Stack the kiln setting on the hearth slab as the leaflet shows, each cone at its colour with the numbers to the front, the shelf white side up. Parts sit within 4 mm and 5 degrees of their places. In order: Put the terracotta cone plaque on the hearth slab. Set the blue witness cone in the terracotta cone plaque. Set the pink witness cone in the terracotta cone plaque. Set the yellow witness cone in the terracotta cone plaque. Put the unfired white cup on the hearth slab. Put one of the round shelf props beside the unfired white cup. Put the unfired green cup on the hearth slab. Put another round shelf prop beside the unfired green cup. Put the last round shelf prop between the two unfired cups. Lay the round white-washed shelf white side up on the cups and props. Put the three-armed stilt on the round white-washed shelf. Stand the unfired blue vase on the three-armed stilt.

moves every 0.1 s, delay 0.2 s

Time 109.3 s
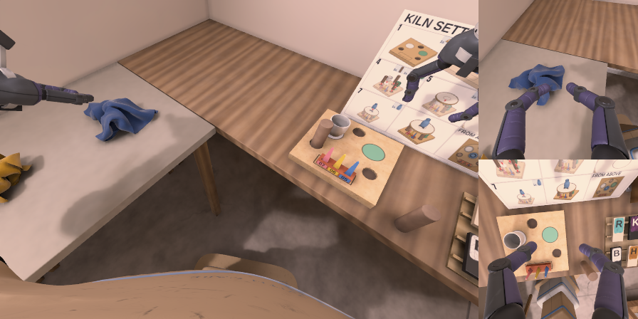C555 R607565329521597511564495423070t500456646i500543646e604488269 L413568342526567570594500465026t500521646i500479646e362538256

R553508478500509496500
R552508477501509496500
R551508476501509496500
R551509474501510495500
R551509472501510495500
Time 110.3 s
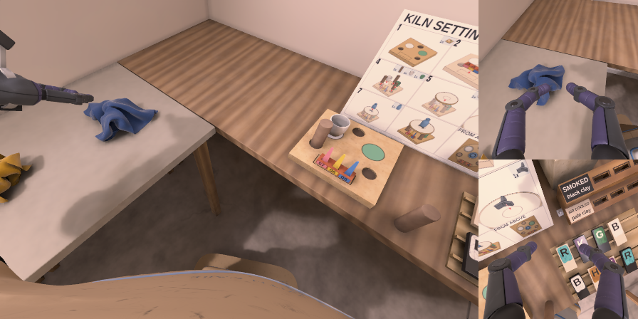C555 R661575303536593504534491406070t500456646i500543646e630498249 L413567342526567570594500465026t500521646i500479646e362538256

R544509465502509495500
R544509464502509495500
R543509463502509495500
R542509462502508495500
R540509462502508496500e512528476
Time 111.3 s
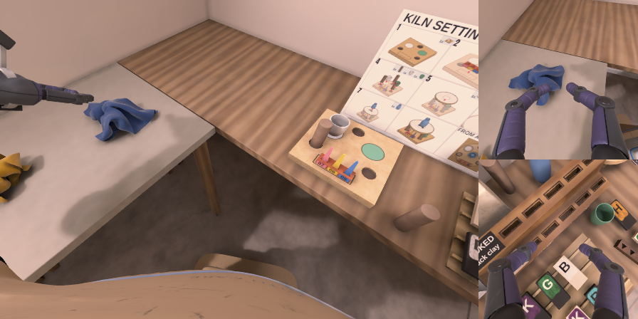C555 R706587264549587498504496400070t500456646i500543646e644523222 L413567342526567570594500465026t500521646i500479646e361538257

R537508461502506496500e501513489
R535508465502505496500
R530509471501503496500
R525510478501502497500
R517509486501502497500
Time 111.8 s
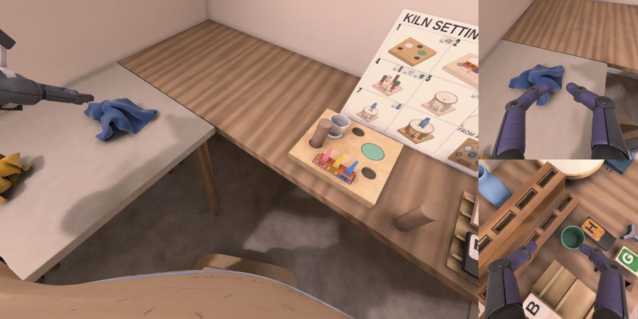C555 R726593243553585496494499400070t500456646i500543646e644529218 L413567342526567570594500465026t500521646i500479646e361538257

R510508493
R505505497
hold
R499498500
hold
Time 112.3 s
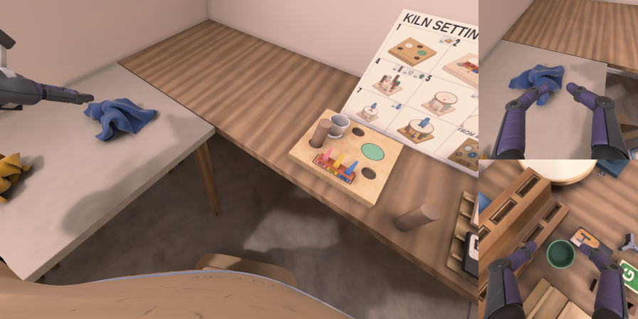C555 R731597240554584495492499400070t500456646i500543646e644529221 L413567342526567570594500465026t500521646i500479646e361538257

hold
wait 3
R498498500
R497498501
hold
hold
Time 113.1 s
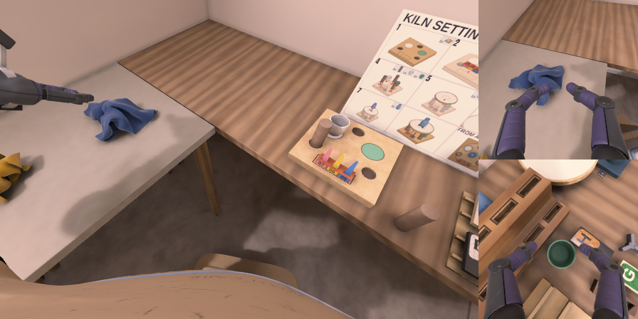C555 R730597240555584495492500400070t500456646i500543646e644529220 L413567342526567570594500465026t500521646i500479646e361538257

hold
R494502496
R490507493501500501500
R492511493
R496513496
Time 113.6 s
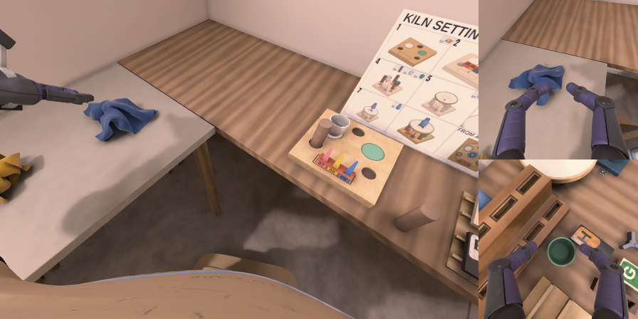C555 R728599239554584496492500400070t500456646i500543646e644531216 L413567342526567570594500465026t500521646i500479646e361538257

R498512499
R498508500
R498503499
hold
hold
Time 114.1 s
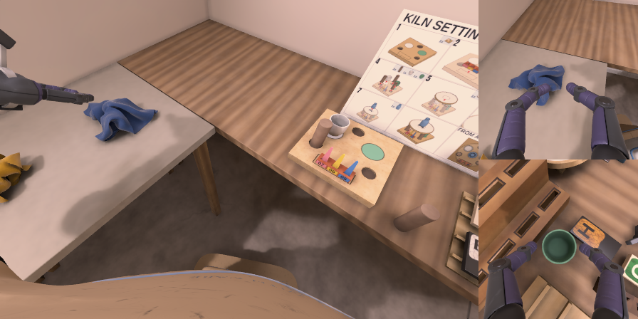C555 R727605239554584496492500400070t500456646i500543646e644533215 L413567342526567570594500465026t500521646i500479646e361538257

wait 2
R500498499t500505500i500495500
R501499499
R501499499t500505500i500495500
Rt500505500i500495500
Rt500505500i500495500
